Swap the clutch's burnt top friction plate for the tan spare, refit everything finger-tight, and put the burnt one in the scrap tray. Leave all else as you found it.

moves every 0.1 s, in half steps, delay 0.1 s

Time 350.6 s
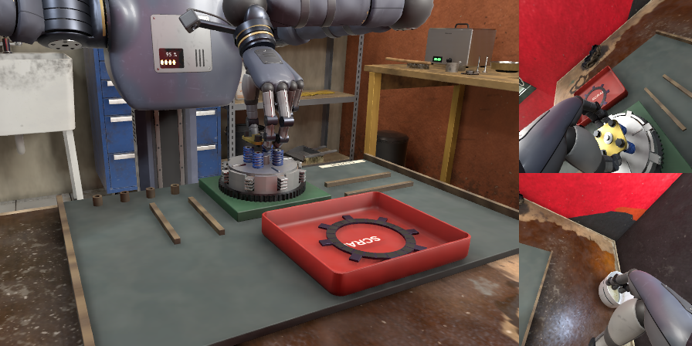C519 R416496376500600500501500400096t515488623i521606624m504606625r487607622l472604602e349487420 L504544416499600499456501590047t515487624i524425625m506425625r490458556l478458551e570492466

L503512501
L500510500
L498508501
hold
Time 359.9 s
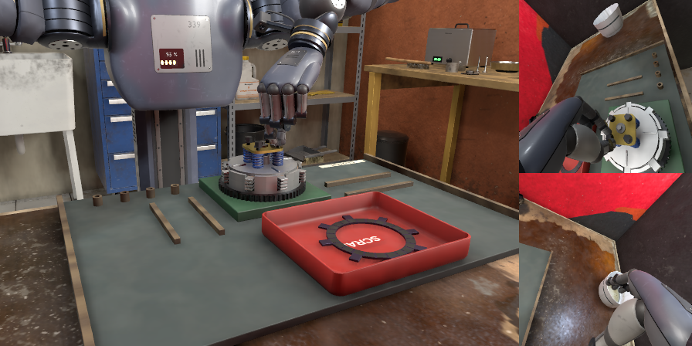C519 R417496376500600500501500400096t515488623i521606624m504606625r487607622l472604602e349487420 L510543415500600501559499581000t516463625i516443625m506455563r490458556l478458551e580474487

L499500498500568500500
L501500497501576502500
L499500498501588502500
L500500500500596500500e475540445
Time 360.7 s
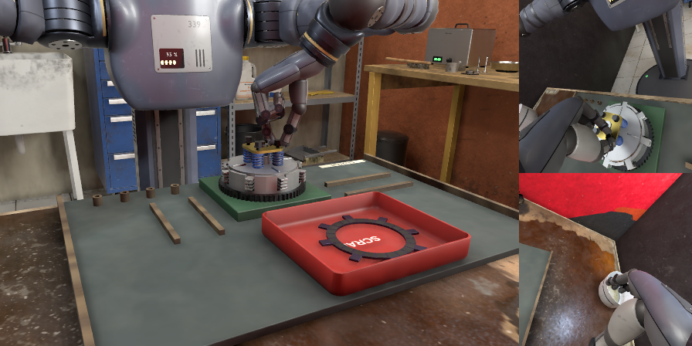C519 R417496376500600500501500400096t515488623i521606624m504606625r487607622l472604602e349487420 L510543415500600499592500462000t516462624i516442625m506455563r490458556l478458551e574493470

L498500501501606497500e429500433
L498500501499608498500e428484440
L498500501500608500500e430464452
L498500501501606497500e433444464
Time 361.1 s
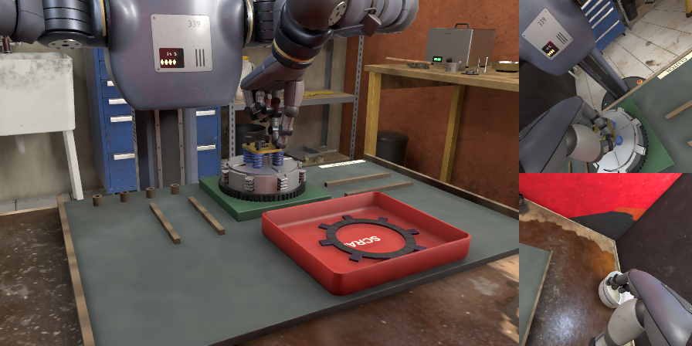C519 R417496376500600500501500400096t515488623i521606624m504606625r487607622l472604602e348487420 L510543414500600499537499407000t515462624i516443625m506455563r490458556l478458551e560493456

L500500500501606497500e443454473
L500498500501574497500t500492497i501509497r500499500e463466486
L501496502502490499500t500499500i500502500r500499500
L501496502500420500500t500501500i500499500r500501500e527498515
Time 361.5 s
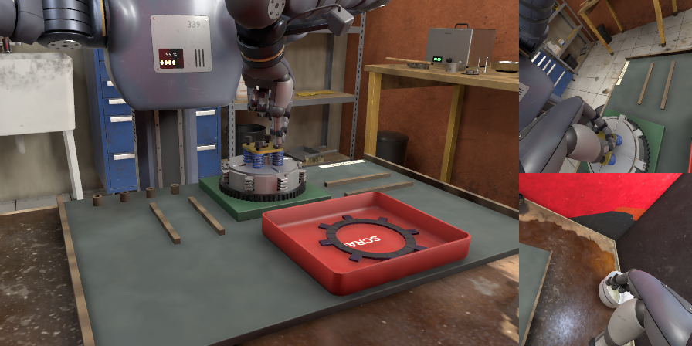C519 R416496376500600500501500400096t515488623i521606624m504606625r487607622l472604602e349487420 L510543414500600500479500402000t515463625i516442625m506455563r490458556l478458551e549484450

L500496500500394500500t500502500i500497500r500501500
L498494501500390500500t501503500i500496500e558498540
L498494501500390500500
L500496500498392501500i500499500e571492563
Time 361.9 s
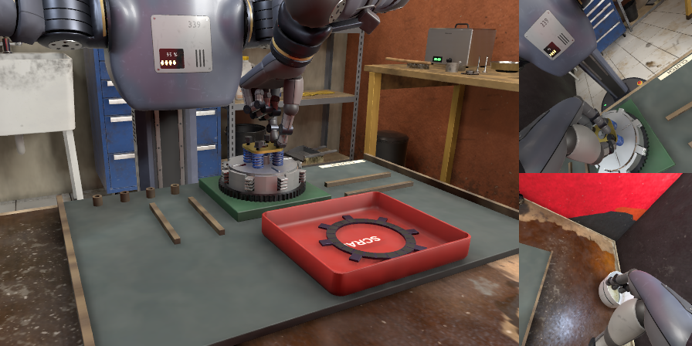C519 R417496376500600500501500400096t515488623i521606624m504606625r487607622l472604602e349487420 L510542414501600500555500417004t515466625i516439626m506455563r490458556l478458551e558484456

L501498502499392503500t500502500m500500502r500502502l500501501
L501498502499390503500m500501507r500501506l501502505e563478576
L500498500498390501500i499500500m500501505r500501505l500502504
L500498500500392500500m500503506r500500504e537454574
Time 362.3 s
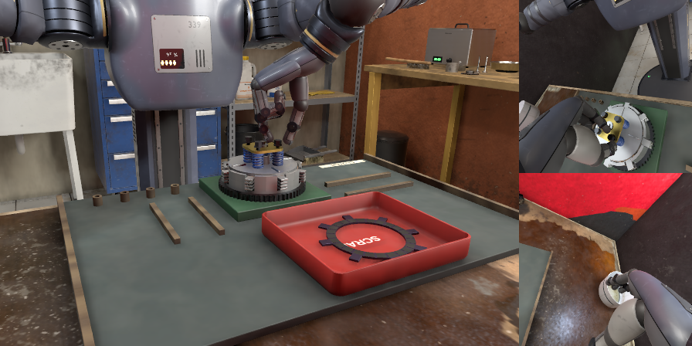C519 R417496376500600500501500400096t515488623i521606624m504606625r487607622l472604602e349487420 L510542414501600500599499485006t515468625i516438626m506456567r490460560l478460553e572481471

L500500500498398501500m500502504r500500502l500501505
L500498500498404501500r500500502e494418552
L498498501498416501500m500500502r500500502
L496500501500428500500m500499502r500500502
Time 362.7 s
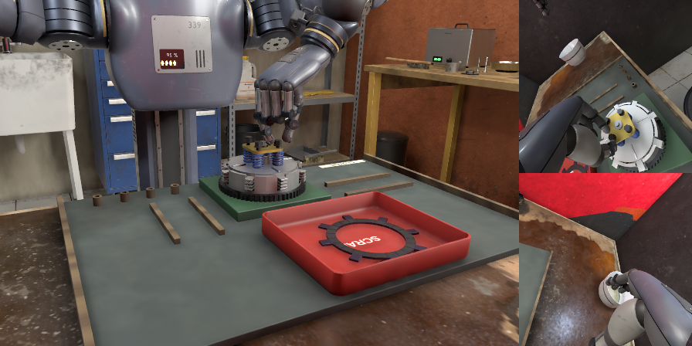C519 R417496376500600500501500400096t515488623i521606624m504606625r487607622l472604602e349488420 L510542414500600501582499557005t515468625i515438626m507458571r490460563l478461559e576468484

L498500501500434500500r500500502
L502498499500446500500r500500502e407400497
L500498500500462500500m500499501e448452498
L501500502500470500500e476480498
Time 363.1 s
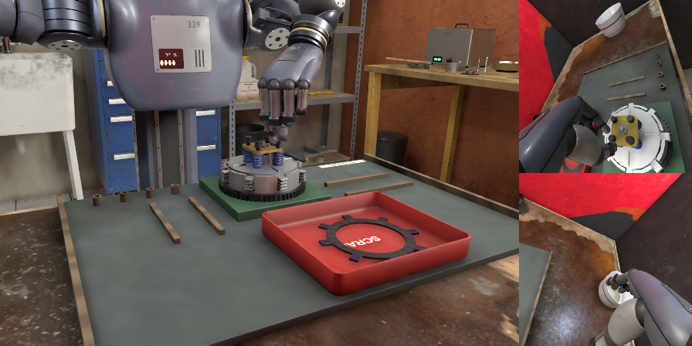C519 R416496376500600500501500400096t515488623i521606624m504606625r487607622l472604602e349487420 L510542414501600501550499587005t515468625i515438626m507458573r490460565l478461559e559444486

L502500499500470500500m500499501e484488498
L499500498500470500500
L497500499498470501500e516516498
L500500500498472501500e529526498
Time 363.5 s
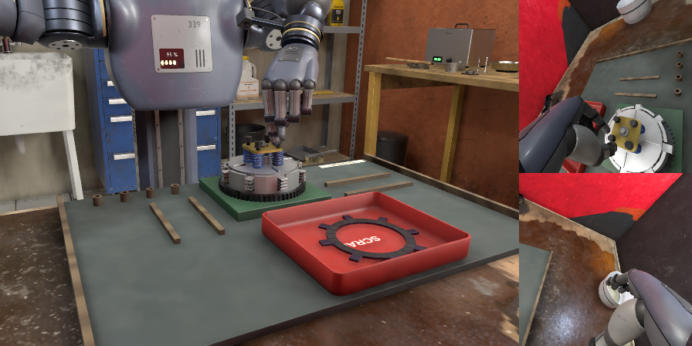C519 R417496376500600500501500400096t515488623i521606624m504606625r487607622l472604602e349487420 L510542414501600501530499595006t515468625i515438626m507457574r490460566l478461559e555442485

L504500499500462500500e529530491
L502500499500436500500e526544473
L500500500500410500500e503540452
L499500498500398500500
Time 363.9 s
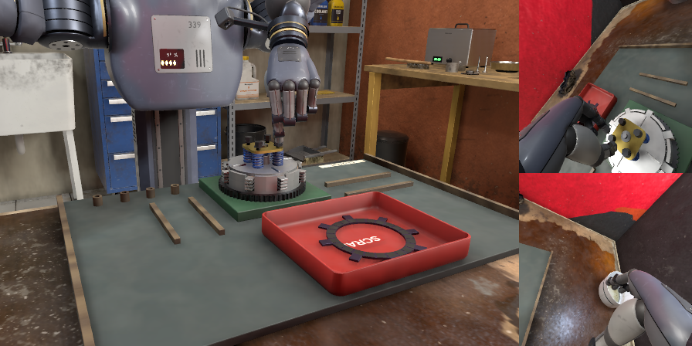C519 R417496376500600500501500400096t515488623i521606624m504606625r487607622l472604602e349488420 L510542414500600500490500599006t515468625i515438626m507457574r490460566l478461559e562449483

L498502501500392500500e421488434
L498502501500390500500e425502432
L500502500500390500500e460546428
L503506501502390499500e477572428
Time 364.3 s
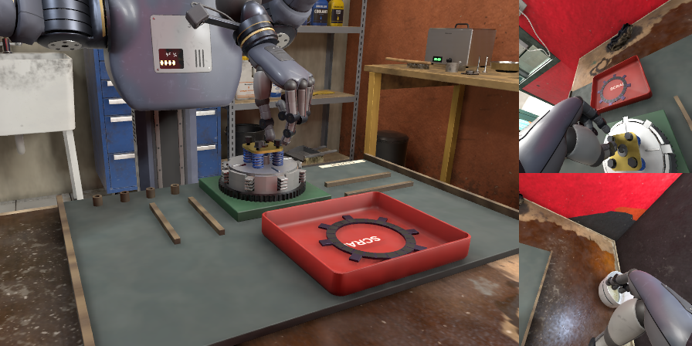C519 R416496376500600500501500400096t515488623i521606624m504606625r487607622l472604602e349487420 L510542414499600499427500569006t515468625i515438626m507457574r490460566l478461559e550451469

L503508501503390501500t500494500i501505500
L499506503502392499500
L497502503502400499500t500498499i501506500
L498502501500438500500i501506500
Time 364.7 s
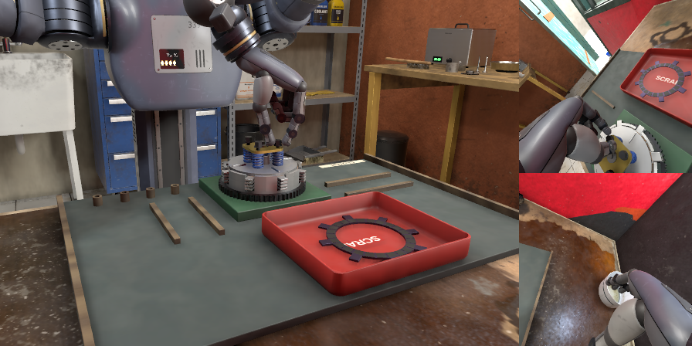C519 R416496376500600500501500400096t515488623i521606624m504606625r487607622l472604602e349488420 L510543414500600500401500483001t515465625i516442626m507457574r490460566l478461559e543463456

L502502499500478500500t500494498i500505498
Lt500488497i501510496m500500498r500500498l501499498
Lt501483495i502513494m500500497r500500497
L500500500500508500500t501483495m500500497l501499497
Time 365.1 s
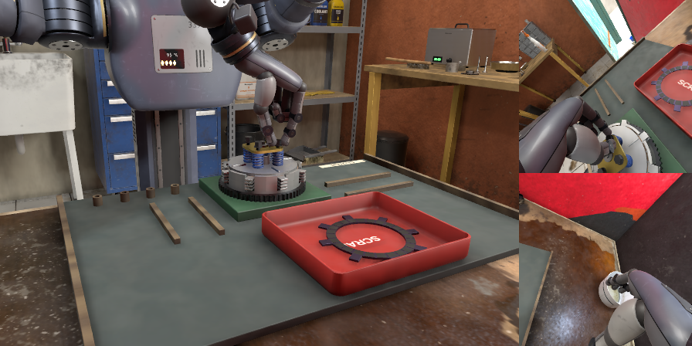C519 R417496376500600500501500400096t515488623i521606624m504606625r487607622l472604602e349488420 L510543414500600500406500465000t515465624i516444626m507456574r490460565l478461559e541465454

L502500499500546500500t501485495i502514495m500500497r500500497
L502500499500588500500m500500497r500500497l500500498e527476526
L501500502500606500500m500500497l500500498
L503500501500608500500m500500497r500500497l500500498
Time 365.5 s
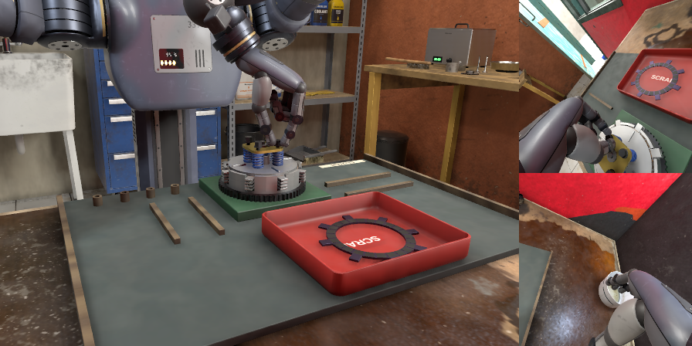C519 R416496376500600500501500400096t515488623i521606624m504606625r487607622l472604602e349487420 L510543414500600500400500509000t515463624i516444625m507456569r490460561l479460556e544463456

L502500499500610500500e565488552
L502500499500610500500m500500497r500499497l500499498
L502500499500608500500e581508568
L502500499500608500500
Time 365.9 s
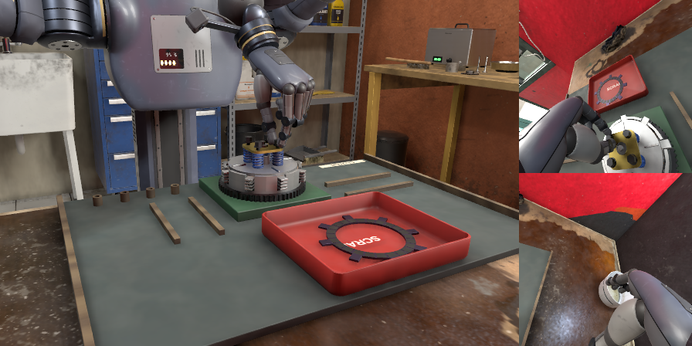C519 R416496376500600500501500400096t515488623i521606624m504606625r487607622l472604602e349488420 L510543414500600501440499580000t515464624i516444625m507456566r491460558l479459553e557460467

L502500499498608501500t501484495i502513495m500500497r499499498l500499498e577526573
L502500499499604503500e560516569
L502500499501588502500
L502502499501570502500m500499499r500498499e523506532
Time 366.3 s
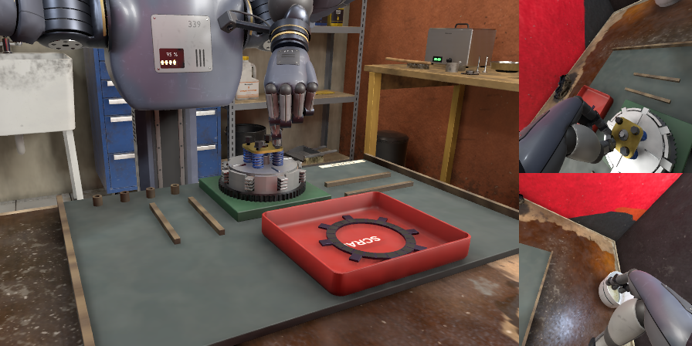C519 R417496376500600500501500400096t515488623i521606624m504606625r487607622l472604602e349487420 L510543415501600501514499599000t516463625i516443626m507456563r490459556l478458551e573464482

L502502499501562502500
L501500497498560501500e519530512
L501500497498560501500e532566505
L501500497501562502500e532590494
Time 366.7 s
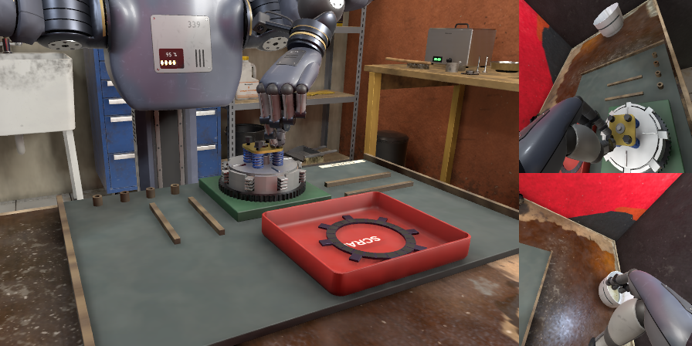C519 R416496376500600500501500400096t515488623i521606624m504606625r487607622l472604602e349488420 L510543415501600500554499584000t515463625i516444626m507455563r490457556l478458551e577467487

L501500497501564502500e525596488
L501500497500574500500e512602474
L501500497500586500500e496592461
L501502497503596501500
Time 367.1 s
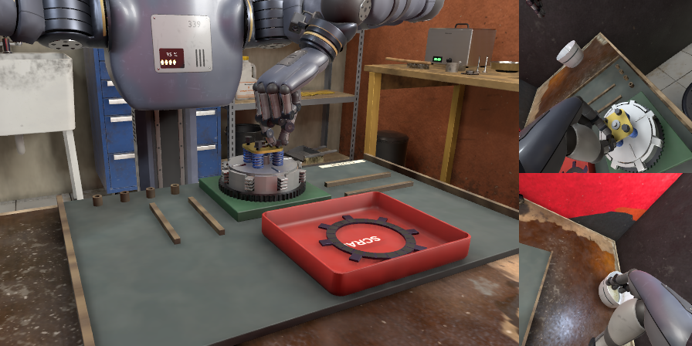C519 R417496376500600500501500400096t515488623i521606624m504606625r487607622l472604602e349487420 L510543415501600500592499540000t516463625i516443626m507455563r490457556l478458551e582487484

L501500497502604499500
L499500498500608500500e444516421
L499500498500610500500t499485494i502513495
L500500500502610499500e431494426
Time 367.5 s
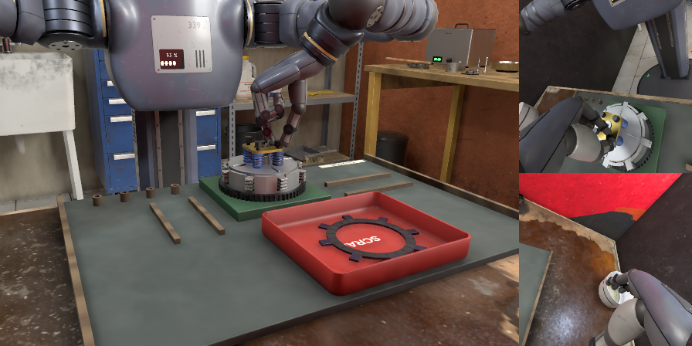C519 R417496376500600500501500400096t515488623i521606624m504606625r487607622l472604602e349488420 L510543415500600499593499463000t516463625i516443626m507455563r490457556l478458551e575497470

L500500500502610499500
L497500499501612497500e426480440
L497500499501612497500e426448451
L498498501501610497500e431428464
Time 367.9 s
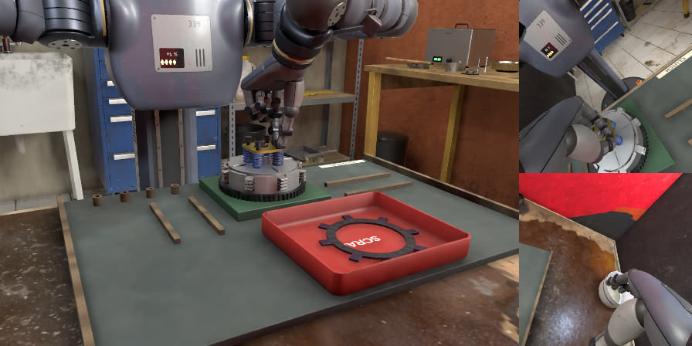C519 R417496376500600500500500400096t515488623i521606624m504606625r487607622l472604602e348487420 L510543415499600499545500411000t515462624i516443626m507455563r490457556l478458551e560495456

L500498500501610497500e441442475
L500498500501560497500t500493498i501507498
L499498503501472497500t501500500i500501500e504490505
L501496502499412498500t500501500i500498500
